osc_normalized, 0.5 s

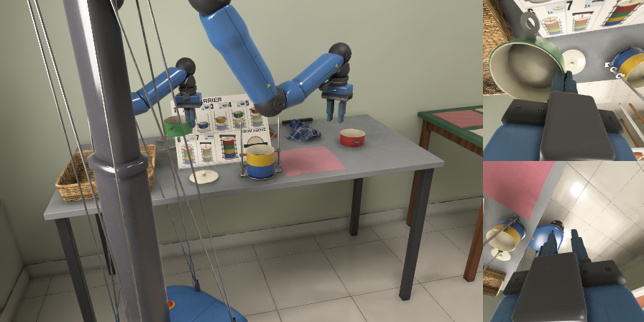R 548 -355 267, 0 0 -100, 3 -100 0, 30. L 336 161 216, 0 0 -100, 51 -86 0, 6. Base. Camera -688 -907 715, 71 57 -42, 61 -79 -4

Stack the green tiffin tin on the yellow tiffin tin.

[0.000, 0.000, 0.000, 0.000, 0.000, 0.000, 0.35, 0.187, -0.269, 0.003, -0.003, 0.009, -0.544, 0.99, 0.000, 0.000, 0.000]
